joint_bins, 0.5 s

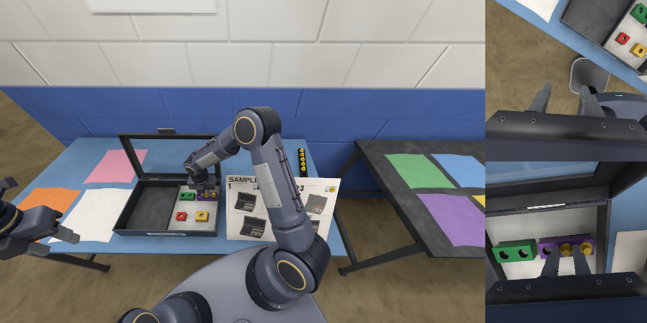R joints -19 52 3 94 -31 45 71, 472 -33 70, 1 0 -100, -43 -90 0, 22. L joints 16 -10 10 107 -18 81 -3, 316 323 332, 0 0 -100, 1 -100 0, 50. Torso joints 588. Base. Head -24 49. Camera 44 -31 749, 60 -27 -75, -41 -91 0

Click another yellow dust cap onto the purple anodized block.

126 117 131 127 133 140 125 65 128 128 128 128 128 128 128 115 128 128 128 128 128 128
